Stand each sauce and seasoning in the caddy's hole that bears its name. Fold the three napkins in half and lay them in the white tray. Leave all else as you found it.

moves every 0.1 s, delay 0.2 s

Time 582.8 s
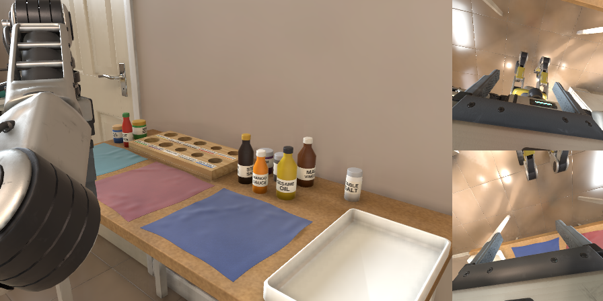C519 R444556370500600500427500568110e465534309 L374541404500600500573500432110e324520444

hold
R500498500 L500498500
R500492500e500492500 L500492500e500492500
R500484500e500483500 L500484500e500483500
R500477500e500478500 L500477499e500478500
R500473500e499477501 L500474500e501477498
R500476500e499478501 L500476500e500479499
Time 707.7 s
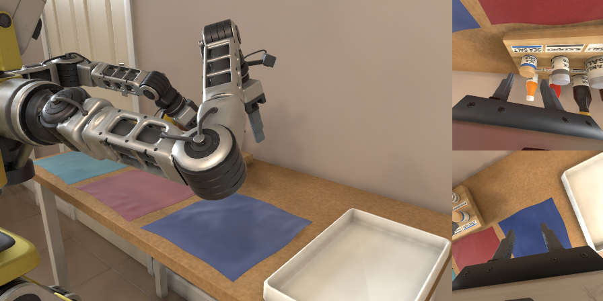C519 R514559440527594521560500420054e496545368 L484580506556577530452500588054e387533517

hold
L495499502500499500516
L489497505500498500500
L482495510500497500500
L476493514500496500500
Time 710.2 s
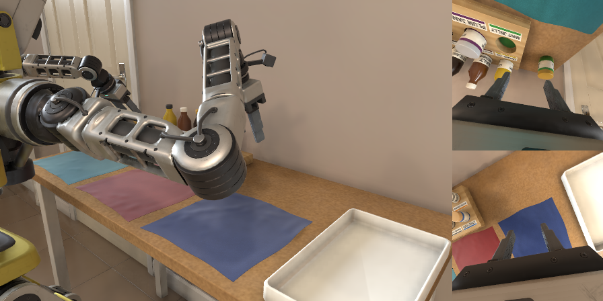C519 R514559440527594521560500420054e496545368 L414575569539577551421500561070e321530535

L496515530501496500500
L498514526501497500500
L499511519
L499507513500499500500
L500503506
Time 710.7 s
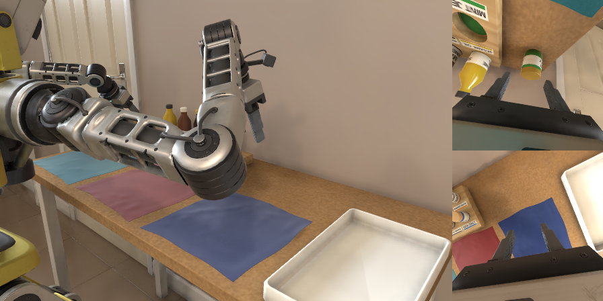C519 R514559440527594521560500420054e496545368 L411583585536577553417500555070e322535536

hold
L500500500
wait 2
L502503502
L503507505
L505511507
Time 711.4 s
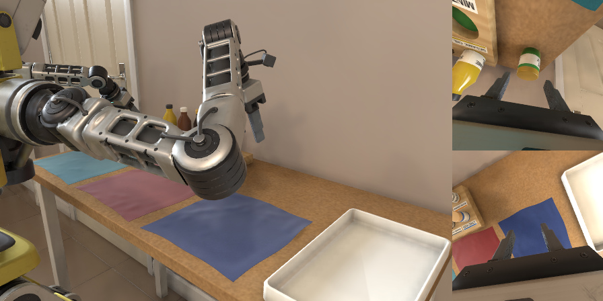C519 R514559440527594521560500420054e496545368 L411585588535577554416500555070e323536536

L506512509
L506514510e512502502
L506514510e510502501
L506513510e509507501
L506513509e510508501
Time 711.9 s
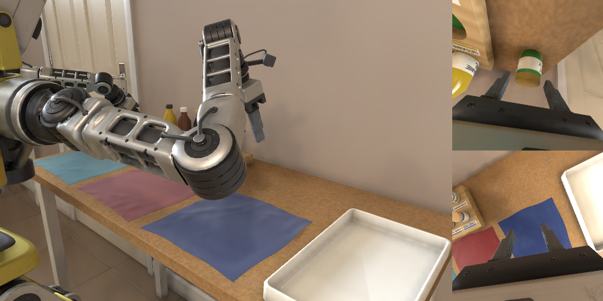C519 R514559440527594521560500420054e496545368 L414591592535577554416500555070e328538537

L505510508
L503508505
L501504503
hold
hold
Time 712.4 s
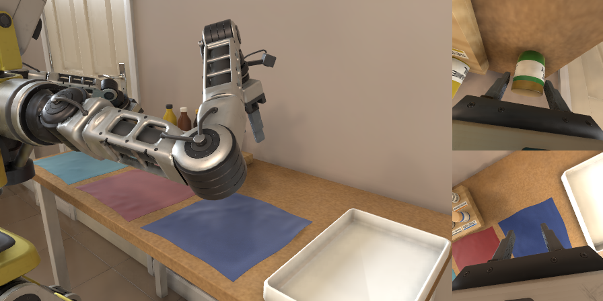C519 R514559440527594521560500420054e496545368 L416597596535577554416500555070e333541537

hold
L500500500500500500460
L500500500500500500460
L500500500500500500460
L500500500500500500490
L500500500500500500490
L500500500500500500490
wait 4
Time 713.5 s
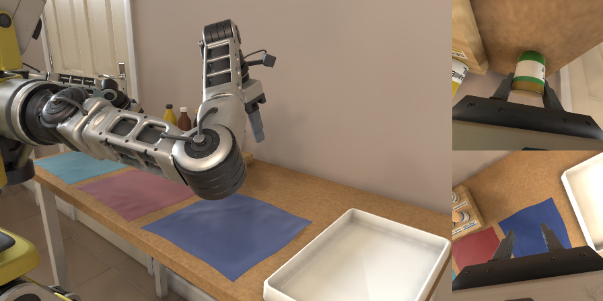C519 R514559440527594521560500420054e496545368 L417597597535577554416500555053e333541537

L500495499
L500488499
L499479499
L499473498
L501472492
L504474485500501500500
L508482476500503500500
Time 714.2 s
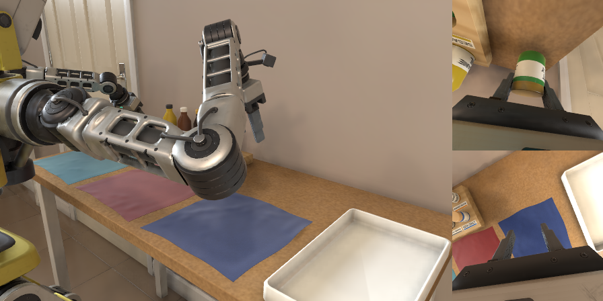C519 R514559440527594521560500420054e496545368 L416589596535577554416500555053e331538537

L511490469500504500500
L514495466500505500500
L516496467500505500500
L519497468500505500500e509493500
L522499470500505500500
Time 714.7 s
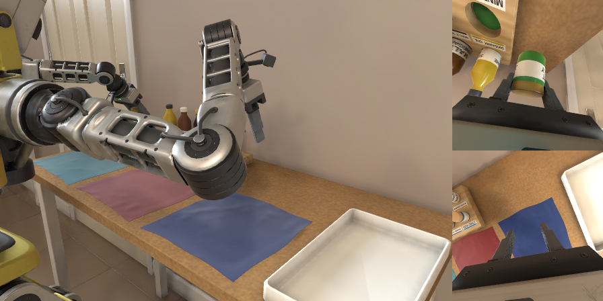C519 R514559440527594521560500420054e496545368 L421581582538576552420500560053e330534537

L524500473499505500500
L524502477499505500500
L518507484500504500500
L511513490
L504514495
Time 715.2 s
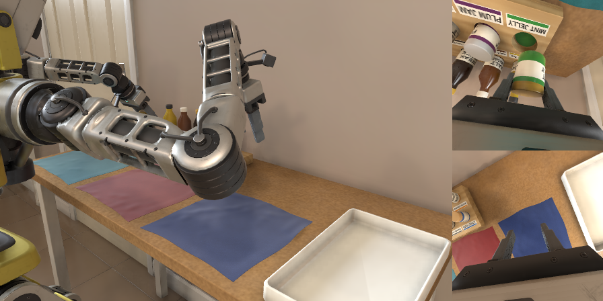C519 R514559440527594521560500420054e496545368 L433581567543577547426500567053e338532537

L501512499
L500506500
hold
hold
hold
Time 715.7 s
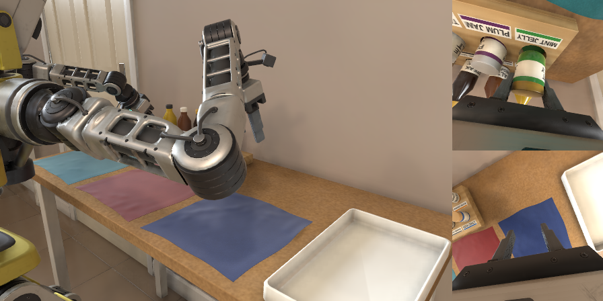C519 R514559440527594521560500420054e496545368 L436587564544577547427500568053e340535537

hold
L500503500
L500507500
L499509500
L499508500
L500509499
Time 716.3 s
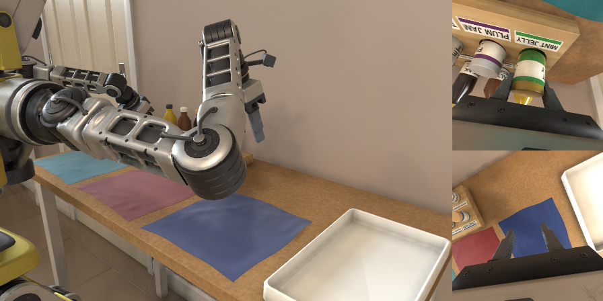C519 R514559440527594521560500420054e496545368 L436589564544577547427500568053e340536537

L500509500
L500507500
L500506500
hold
hold
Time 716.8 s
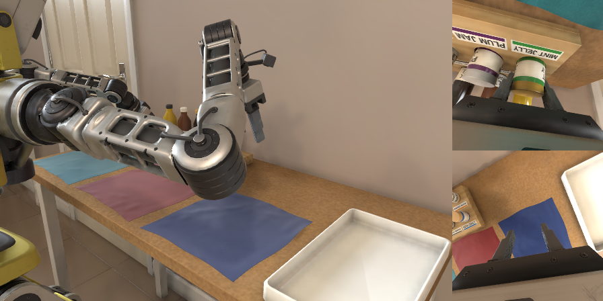C519 R514559440527594521560500420054e496545368 L436593564544577547427500568053e341538537

hold
L500500500500500500514
L500500500500500500510
hold
hold
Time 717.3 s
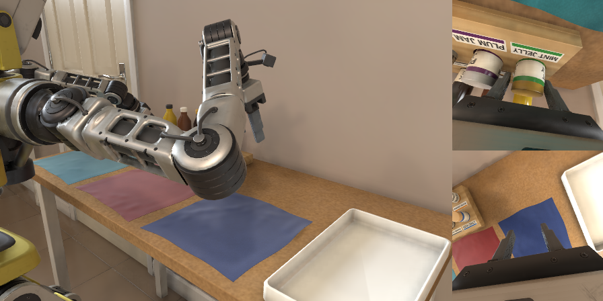C519 R514559440527594521560500420054e496545368 L436594564544577547427500568066e341539537

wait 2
L497496497
L494492494
L492486491
L490481489
L488478487
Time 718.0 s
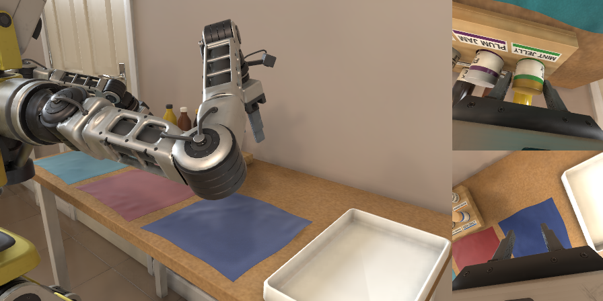C519 R514559440527594521560500420054e496545368 L435592563544577547427500568063e339538537

L486478486499500501500
L485478485498500502500
L484479484497500503500
L481479483495500505500e488484497
L480479482493500506500e488482496
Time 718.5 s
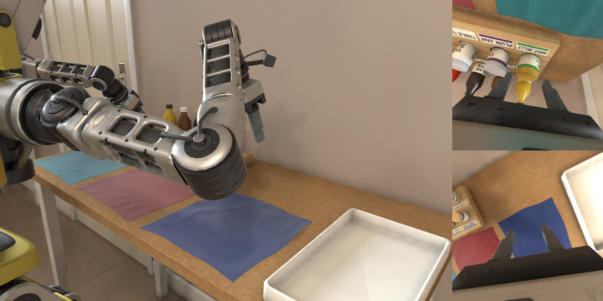C519 R514559440527594521560500420054e496545368 L428581556543578546427500568063e333532537

L481482483493500506500e490485496
L483485485494501506500
L487489489495500505500
L492493493496500504500
L496497497
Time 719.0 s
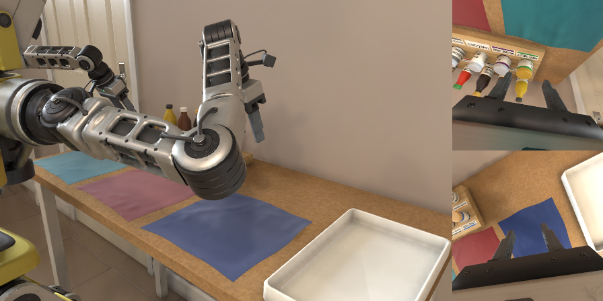C519 R514559440527594521560500420054e496545368 L418571547536585538427500568063e326524535

hold
hold
hold
R495501503499498500488 L498500501499498500479
R489502507499495501500 L495501501499496501500
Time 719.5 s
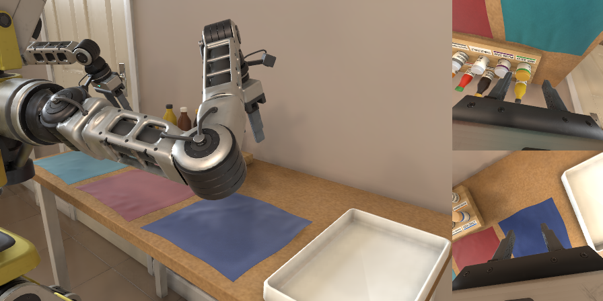C519 R514559440527594521560500420054e496545368 L415568544532588534427500569063e326523535

R483502513499492501500 L491502501499493501500
R477503516499489502500 L489503501498491502500
R470504520498487502500 L485503503497488503500
R465505524498485502500 L483503503496486503500
R463506526498483502500 L482504503496485502500
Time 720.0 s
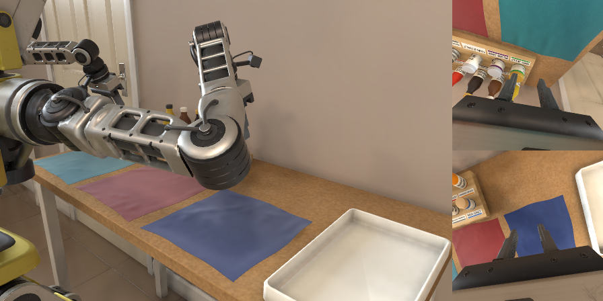C519 R505560446522595522570500429042e498543370 L411569545526590535420500559042e325523534

R462506525498483502500 L481504502495485502500
R462505525498483502500 L481504501495485502500
R462505525497483502500 L482504502496485502500
R463505525497483502500e507477534 L482504502495485502500e494497498
R463505525497484502500 L482504502495485502500
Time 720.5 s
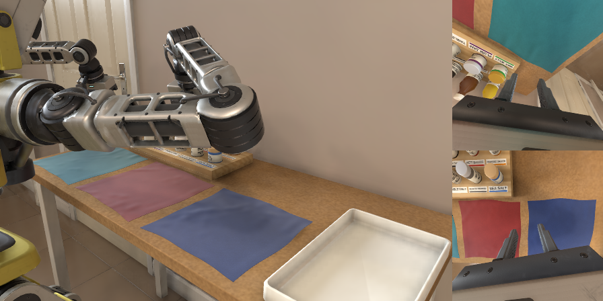C519 R484563460512596523589499454042e503534383 L401571546512594533406500534042e322523534

R463505525498484501500 L482503501495485501500
R463506526498483501500 L482503501495485501500
R463505525497483501500 L482503502495485501500
R463505525497483501500e494482546 L482504502495485500500
R463505525497483501500 L482504501495485500500
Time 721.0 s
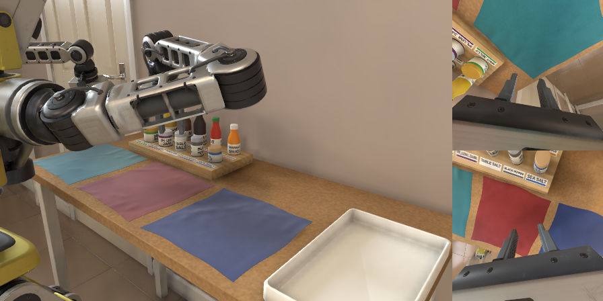C519 R464566474504598520599500485042e506522404 L391573547502597526400500506042e318523533

R463505524497483500500 L482504501495485500500
R463505524498483500500 L483504501495485499500
R463505525498483500500 L483503501495485499500
R464506524497484500500 L483504501495485499500
R465507524497484499500e476495541 L484505501496485499500
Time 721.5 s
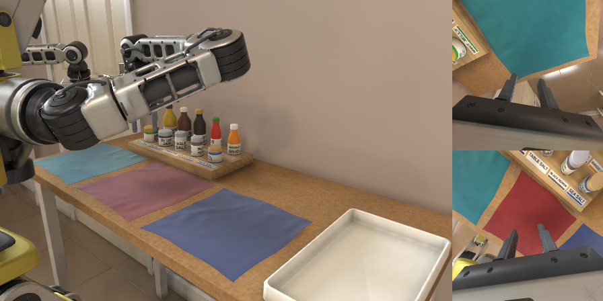C519 R443569488498599514599500517042e500515431 L381575548497599516403500477042e312525532

R467510522498484499500 L486507501496486499500
R470513519498485499500 L488509500496488498500
R475515516498486499500 L490512500497488498500
R479516514498488499500 L491513500498489499500
R482518512498488499500 L492515499498489499500
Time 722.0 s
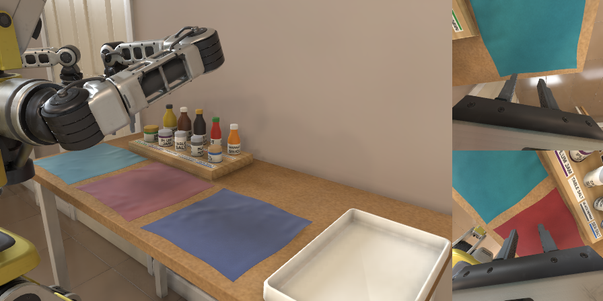C519 R425575500497600507589500546042e487514453 L373579548496600507412500452042e305528529

R483520511498488499500 L492516499498489498500e492503496
R483522511498489499500 L492517499498489498500
R484523510499489499500 L493517499498489498500
R485522510499489499500 L494517500498490499500
R486520509499490498500 L494514500498491499500
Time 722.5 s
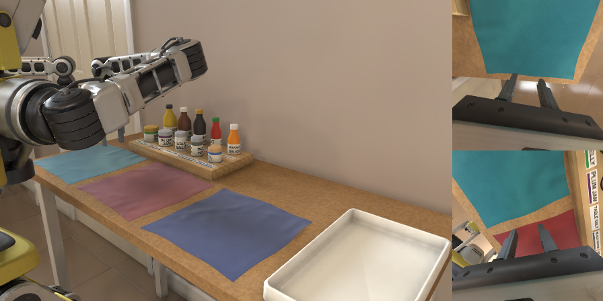C519 R415586506498600502577500564042e477520466 L369588548498600502425500434042e300531527

R489516507499492498500 L495511500499493499500
R492510505499495499500 L496508499500495499500
R496505502500497500500
L500501500
hold
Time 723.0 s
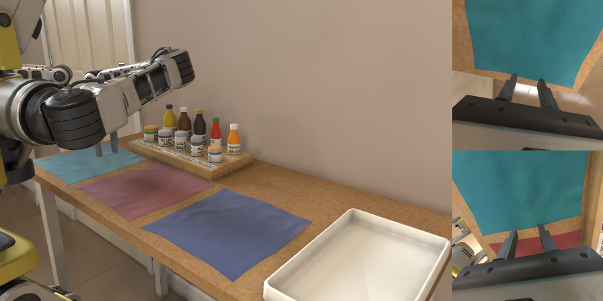C519 R409594510500600500566500575042e469526473 L366594548500600500434500425042e297534526

hold
R501504500 L499505500
R501509500 L499510500
R500513500 L499513500
R500515500 L500513499500499500500
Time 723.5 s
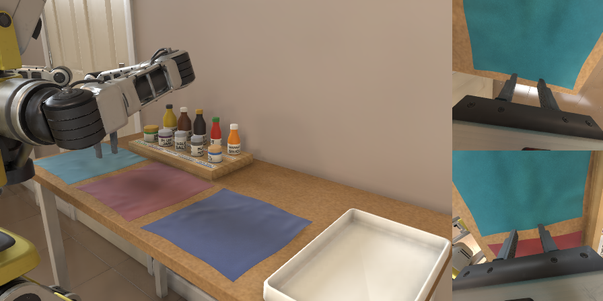C519 R409595510500600500566500575042e469526473 L366596548500600500434500425042e297535526

R500515500 L499514499
R501513501 L499514500
R500511501 L499511500
R500509500 L500508500
R500506500 L500506500
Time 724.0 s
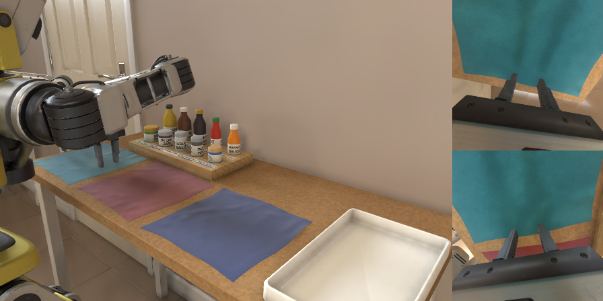C519 R409603510500600500566500575042e469531474 L365603547500600500435500424042e297537526

R500505500 L500505500
R500505500 L500505500
R500504500 L500505500
R500502500
hold
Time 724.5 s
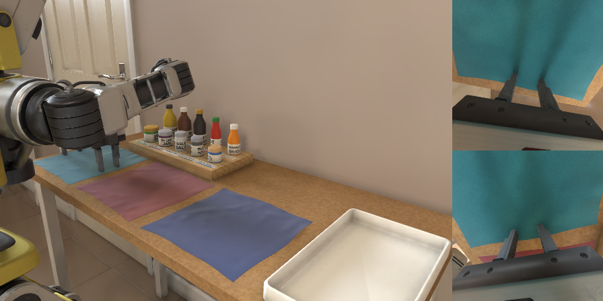C519 R409606510500600500566500576042e469533474 L365606548500600500435500424042e298538526

hold
R500501500500499500494 L500502500499500500494
hold
R500501500500500500500 L500502499500500500500
hold
R501501500500500500497 L500502499500500500496
hold
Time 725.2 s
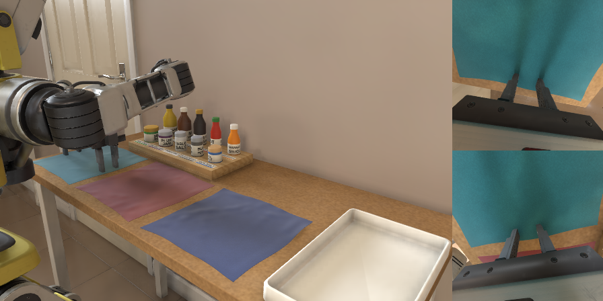C519 R409606510500600500565500576036e469533474 L366606548500600500435500424037e298538527

L500502500
hold
R501501501500500500495 L500502500499500500496
hold
hold
hold
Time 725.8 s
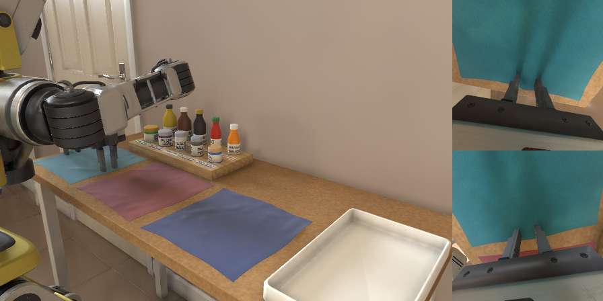C519 R409606510500600500565500576028e469533474 L365606547500600500435500424029e298538527

R500501500500500500497 L500502500500500500495
hold
L499502499
hold
R500501500500500500495 L499502499500500500496
hold
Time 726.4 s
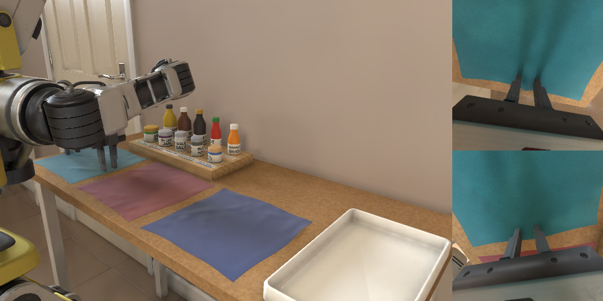C519 R409606510500600500565500576026e469533474 L366606548500600500435500424025e298538527

hold
L500502500499500500500
R500501501500500500496 L500502500499500500496
hold
R500501500
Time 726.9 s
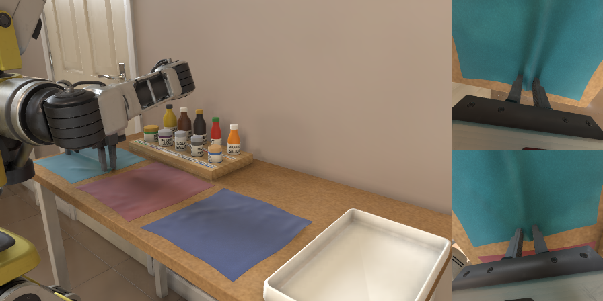C519 R409606510500600500565500576017e469533474 L366606548500600500435500424017e298538526

hold
R500501500500500500495 L499502499500500500495
hold
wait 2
R500501500500500500497 L499502500499500501497
L499502500499500501497
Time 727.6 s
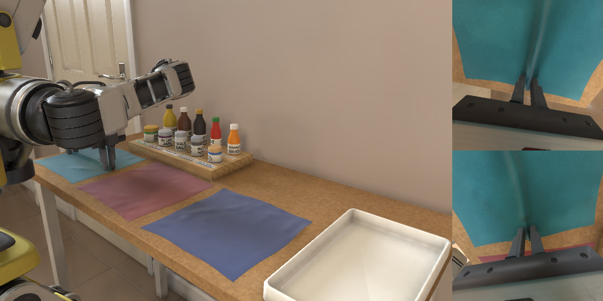C519 R409606510500600500565500576013e469533474 L366606548501600501435501424013e297538526

L499502499
hold
R500501500499500500497 L499502499500500500497
hold
R500501500500500500504 L499502500500500500504
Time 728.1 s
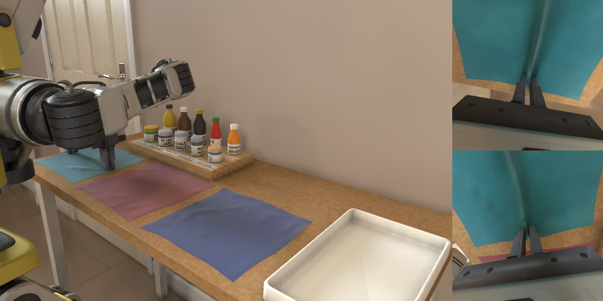C519 R409606510500600500565500576004e469533474 L366606547500600500435500424004e298538526

hold
R501501500500500500495 L499502500499500501495
hold
L499502500500500500500
hold
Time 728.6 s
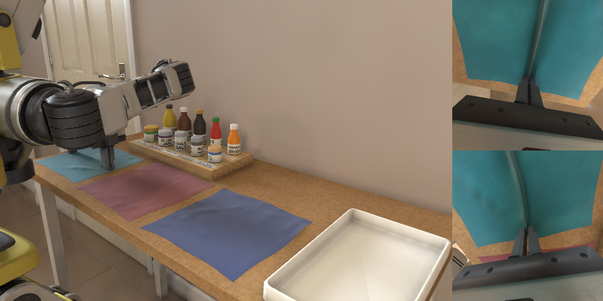C519 R409606510499600500565500576002e469533474 L366606547500600500435500424002e298538526

hold
hold
R500496500 L499496500
R500489499 L499489500
R500482499 L500482500
R500478500 L500478500
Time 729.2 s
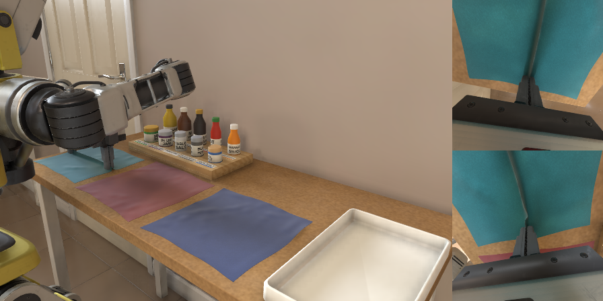C519 R409605510499600500565500576002e469533474 L365605547500600500435500424002e297538526

R500476500 L500476500e500489499
R500476500 L500476500
R500476500 L500476500
R501477500 L500477500
R501477500 L500477500
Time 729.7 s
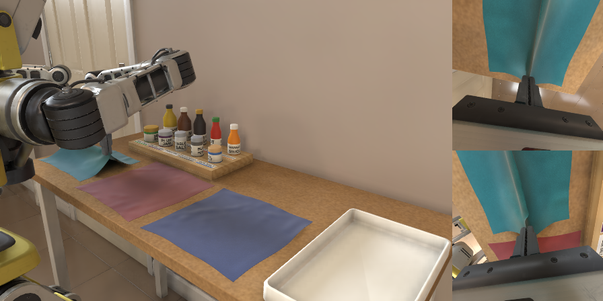C519 R409593510499600500565500576002e470527472 L365593547500600500435500424002e297534526

R500476500 L500476500
R500476500 L500476501
R500477500 L500477501
R500477500 L500477500
R500476500e497485496 L500476500
